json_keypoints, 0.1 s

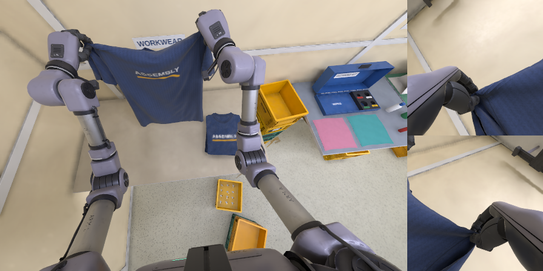R 722 -61 698, 85 6 -52, 46 40 79, 0, tips 14 43 123, 21 55 125, 5 55 125, -11 50 122, -29 51 109. L 722 345 671, 81 0 -59, -58 12 -80, 0, tips 15 -49 121, 22 -60 126, 5 -58 125, -11 -53 122, -29 -54 109. Base. Camera 215 -6 1005, 36 -4 -93, -11 -99 0
{"right": {"points": [620.3, -67.9, 761.0, 717.6, -64.9, 690.1, 726.8, -56.9, 705.9], "thumb": [13.5, 43.4, 122.7], "index": [21.1, 54.9, 124.9], "middle": [5.0, 54.7, 124.6], "ring": [-11.0, 49.9, 121.8], "little": [-29.0, 51.4, 109.2]}, "left": {"points": [624.7, 344.5, 741.6, 715.9, 345.7, 663.0, 727.6, 343.4, 679.0], "thumb": [15.1, -49.0, 120.7], "index": [21.6, -60.3, 125.8], "middle": [5.0, -58.3, 125.1], "ring": [-11.3, -53.0, 121.6], "little": [-29.4, -53.6, 109.1]}, "base": [0.0, 0.0, 0.000]}

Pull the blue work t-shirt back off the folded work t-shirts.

{"right": {"points": [642.9, -61.0, 756.7, 741.3, -58.2, 687.3, 750.2, -50.1, 703.2], "thumb": [21.3, 81.4, 98.3], "index": [19.1, 31.8, 112.9], "middle": [5.0, 43.4, 118.8], "ring": [-11.1, 49.9, 121.8], "little": [-29.2, 51.5, 109.2]}, "left": {"points": [647.7, 356.3, 739.8, 739.5, 357.9, 661.9, 751.1, 355.5, 678.1], "thumb": [21.6, -79.9, 99.2], "index": [19.5, -34.6, 114.4], "middle": [5.0, -45.3, 118.9], "ring": [-11.4, -53.3, 121.5], "little": [-29.6, -53.5, 109.2]}}
